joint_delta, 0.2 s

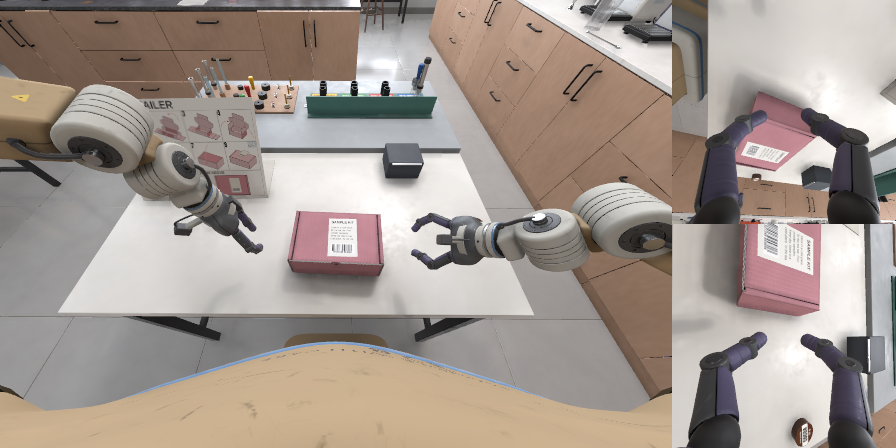R joints 43 60 -52 137 -60 -30 138, 350 -189 137, 43 48 -77, 88 -4 47, 39, tips 0 -28 146, 0 28 147. L joints 108 38 -117 122 -55 -2 18, 358 190 141, 12 -23 -97, 89 45 0, 39, tips 0 28 146, 0 -28 147. Torso joints 514. Base. Head 0 56. Camera 91 0 592, 56 0 -83, 0 -100 0

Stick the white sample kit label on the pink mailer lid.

done
